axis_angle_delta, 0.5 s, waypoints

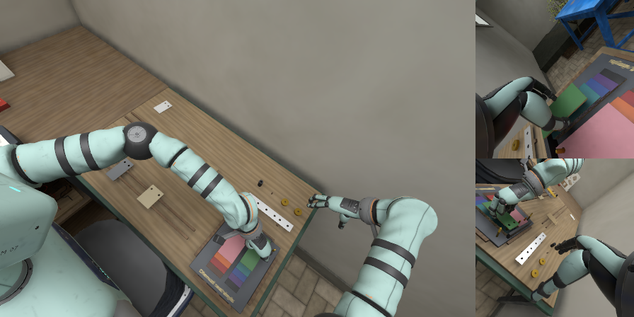R 554 -383 1025, 0 0 -100, 0 100 0, 81, tips 13 -10 103, 18 89 104, 3 90 105. L 373 -291 917, 0 -1 -100, 0 100 -1, 26, tips 13 -13 104, 12 -64 105, 6 -38 53. Base. Camera 220 -240 1599, 47 24 -85, 61 -79 11

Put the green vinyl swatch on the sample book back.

right position: 0.0 0.0 0.0; rotation: -0.98 -0.06 -0.18 0.1; thumb: 0.0 0.0 0.0; index: 0.0 0.0 0.0; middle: 0.0 0.0 0.0
left position: 0.1 0.0 -0.9; rotation: -0.36 -0.68 -0.64 0.8; gripper: 1.0; thumb: 0.1 -1.6 -0.3; index: 0.2 1.6 -0.3; middle: 0.0 0.0 0.1
base: 0.0 0.0 0.0
